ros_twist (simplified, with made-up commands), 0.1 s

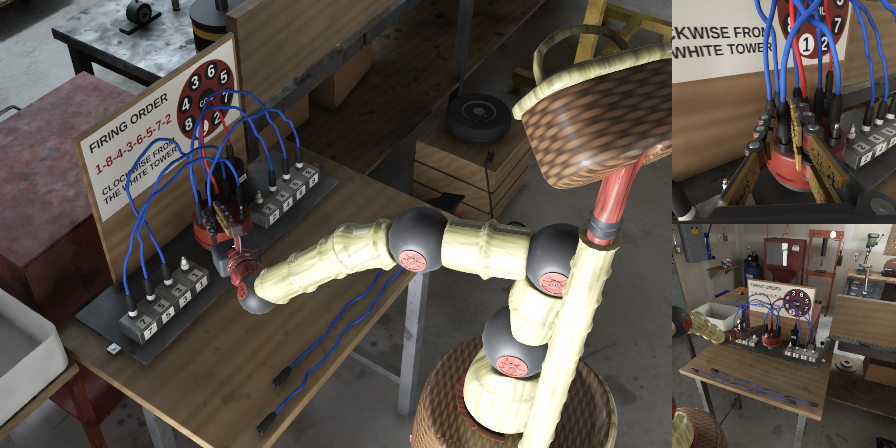R 737 -211 178, 70 -71 -8, -71 -70 0, 16. Base. Camera 52 937 1440, 23 -67 -70, -95 -32 0

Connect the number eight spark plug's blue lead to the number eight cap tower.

twist: {linear: {x: -0.019, y: 0.011, z: -0.083}, angular: {x: 0.10, y: 0.07, z: -0.01}}
gripper: {position: 0.000}
cmd_vel: {linear: {x: 0.000, y: 0.000}, angular: {z: 0.00}}
